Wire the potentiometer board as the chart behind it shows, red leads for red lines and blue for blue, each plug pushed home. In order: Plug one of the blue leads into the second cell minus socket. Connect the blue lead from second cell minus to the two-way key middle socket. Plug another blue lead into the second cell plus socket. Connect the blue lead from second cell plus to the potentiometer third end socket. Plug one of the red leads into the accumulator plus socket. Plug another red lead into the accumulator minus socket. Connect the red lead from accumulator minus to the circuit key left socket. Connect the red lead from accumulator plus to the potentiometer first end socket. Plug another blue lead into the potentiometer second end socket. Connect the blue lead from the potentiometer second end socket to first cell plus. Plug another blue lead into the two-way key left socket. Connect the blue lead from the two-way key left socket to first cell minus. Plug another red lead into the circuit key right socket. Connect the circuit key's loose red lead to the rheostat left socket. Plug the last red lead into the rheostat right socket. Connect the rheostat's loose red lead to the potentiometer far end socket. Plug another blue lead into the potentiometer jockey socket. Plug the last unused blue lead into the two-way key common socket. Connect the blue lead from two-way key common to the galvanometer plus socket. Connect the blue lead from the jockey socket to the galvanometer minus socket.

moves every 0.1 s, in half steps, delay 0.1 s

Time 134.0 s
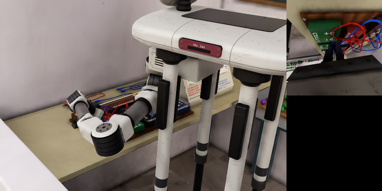C525 R460694593537575555417500556010e477644480

hold
R500504487
R501510475
R498516476
R493518489
R487514506
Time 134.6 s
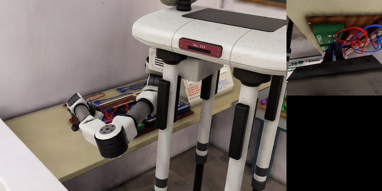C525 R460696589537575555417500556010e481644478

R482506521
R476502530
R474500531
R474500531
R474500529e470512523
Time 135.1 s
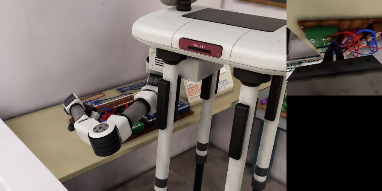C525 R455698594537575555417500556010e474645482

R479504522e478514519
R484508513e487510512
R490514509e490506509
R493516506
R497512503
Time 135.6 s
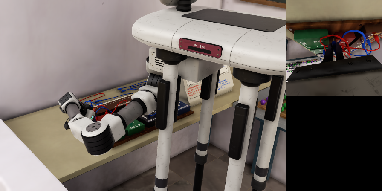C525 R450700599537575555417500556010e468647487

hold
hold
hold
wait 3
R482502485
R464504470
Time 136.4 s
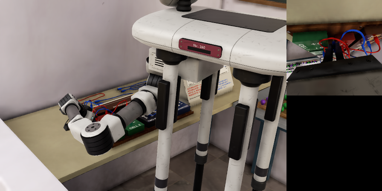C525 R449701600537575555417500556010e468648487

R451506465
R445506469
R443504477
R445502482
R464500489
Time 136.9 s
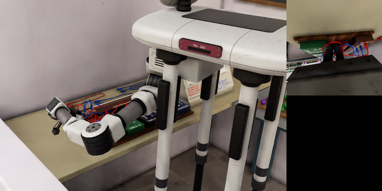C525 R437702592537575555417500556010e468648488

hold
R495500496
hold
hold
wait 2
R518502503
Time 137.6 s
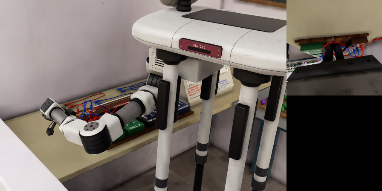C525 R433702591537575555417500556010e466648489

R539502510
R546500515e514506490
R542496518
R530492516
R520482510
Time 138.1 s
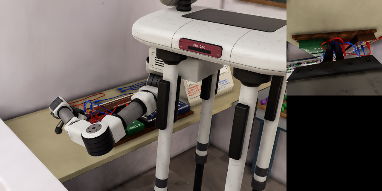C525 R441702594537575555417500556010e469648487

R512464502
R511448500
R518444496
R534454494
R555478489
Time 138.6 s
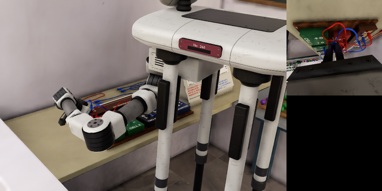C525 R446691595536575555417500556010e469643485

R569502485e545508470
R557522489e539518476
R536528496e521516489
R515520499e504506500
R504508501
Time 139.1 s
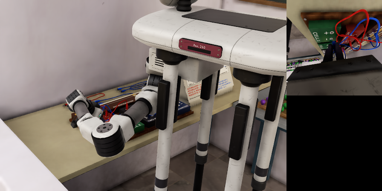C525 R459693592537575555417499556010e478644480

hold
R500500500
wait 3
R502506501503500499500
R501512503503500497500
R501516503
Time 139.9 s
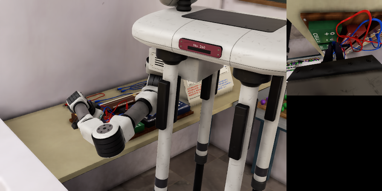C525 R460695593537574556417500556010e478644480

R500518500
R500518500
R500516500
R500510500
hold
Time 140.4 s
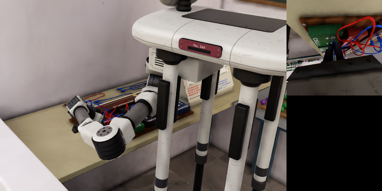C525 R460699593538574556417500556010e478647480

hold
R500510500
R500520500
R500528500
R500528500
R499526497
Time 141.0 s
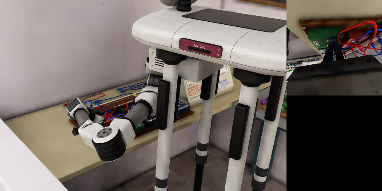C525 R460702593538573557417500556010e478648480

hold
R499516497
hold
R499514497
R499508497
R499500497495500502512
R499498497
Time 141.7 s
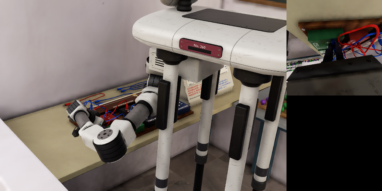C525 R460703593538572557417500556010e479649480

hold
hold
hold
R500500500500500500500
R499498497
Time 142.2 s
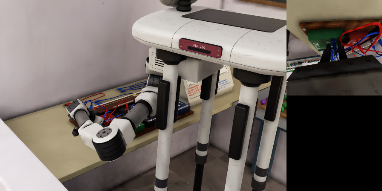C525 R460703593537574556417500556022e478648480

R487478482
R477456466e515480488
R469436458e516470487
R466426460495502502500e506460489
R464432482481506512500
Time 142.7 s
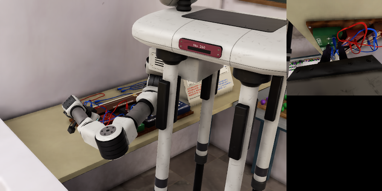C525 R456694587537574556417500556022e481644478

R461448513466510524500
R451462539462512528500
R441472555462512528519
R433478565466512528500
R429482570468510529500
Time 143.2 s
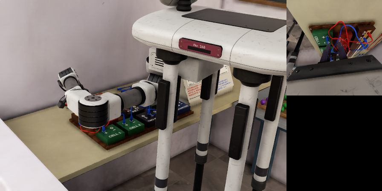C525 R443681591525592530422501562022e463620490

R429486572469508527500e424442619
R430490572471508527500e436450626
R428494573470510529500e447454630
R429494572467510532500
R434496567465512538500e467476635
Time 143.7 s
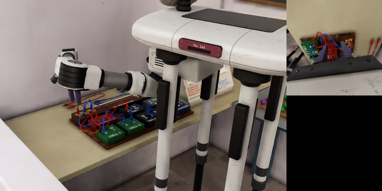C525 R426677608505600504427500568041e443604523

R442498558463514542500e475494625
R461498537468512535500e488492596
R479498518478508526500e498486563
R492500504488504515500e501490530
hold
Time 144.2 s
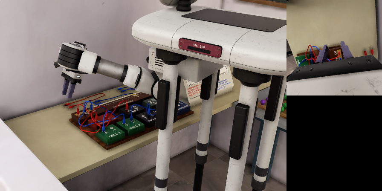C525 R411675623471592474435501576041e438599551

R498502499499500502500
hold
hold
B499498500
B499493500
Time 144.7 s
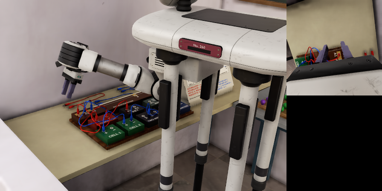C525 R411675623468591473435500576041e438599552

B498487500
R502500501 B497481500
R502500501 B496476500
B496472500
B496469501
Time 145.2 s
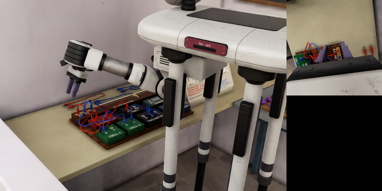C525 R416675628468591473435500576041e444599557

B495465501
B495462500
B494459500
B494458500
B494457500
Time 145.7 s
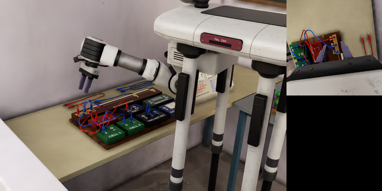C525 R430675641468591473435500576041e458599571

B494457500
B494457501
B494458501
B494459500
B495462500
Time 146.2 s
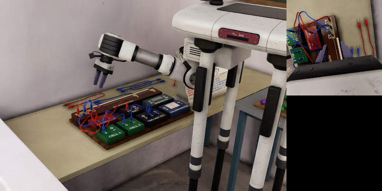C525 R446675657468591473435500576041e474599587

B495465500
B496469500
B496473500
B497477500
B497482500
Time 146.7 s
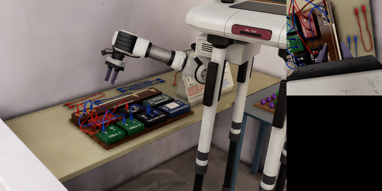C525 R459675670468591473435500576041e487599599

B498488500
B499493501
hold
hold
hold
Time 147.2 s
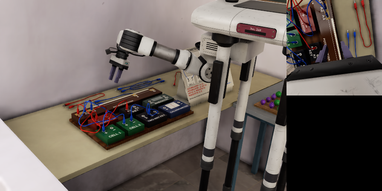C525 R464675674468591473435500576041e491599603

hold
hold
R484498513492498510500
R467502526481494521500
R455524539478494524500
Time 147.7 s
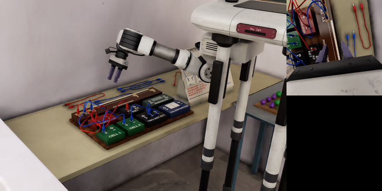C525 R462675674466589471435500576041e491599606

R450552543478494524500
R451572539481494521500
R463584531482496519481
R474592522485498518500
R484592515485498516500
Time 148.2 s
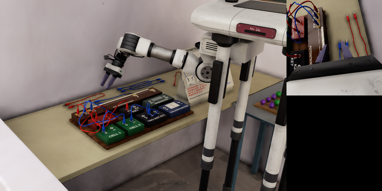C525 R450691685451573452430501572041e491610630

R491576507492498510510
R497556503496500505500
R500530500499500502513
R500510500
hold
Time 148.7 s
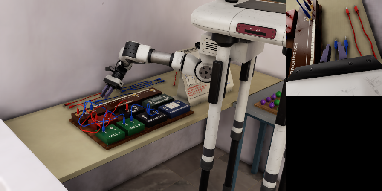C525 R448706686447567447429500571029e492623640

hold
hold
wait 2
R492512493500502500485
R483524487500504500500
R482530485500504500500
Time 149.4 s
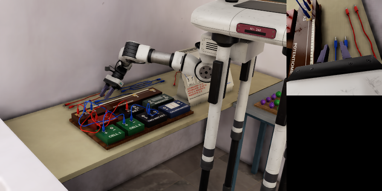C525 R448706686447567448429500571035e492623640

R485530488
R490528492500502500500
R495524496
R498516499
R500510500
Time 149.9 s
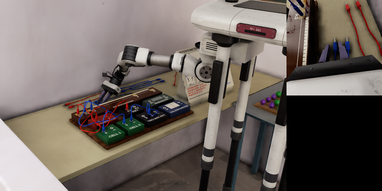C525 R444714683446567449431500573027e491627639

hold
hold
R500508500501500498473
hold
hold
